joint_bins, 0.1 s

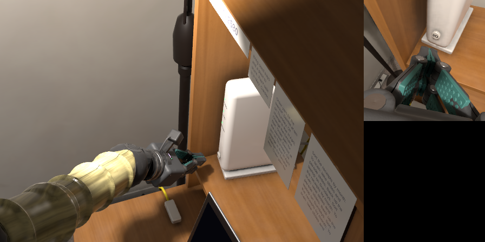R joints 121 -1 60 110 34 23 115, 593 398 49, 32 73 -60, 81 -54 -23, 0. Torso joints 519. Camera 907 -404 1103, -27 63 -73, 91 42 3

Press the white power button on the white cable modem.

128 126 128 125 129 127 128 0 128
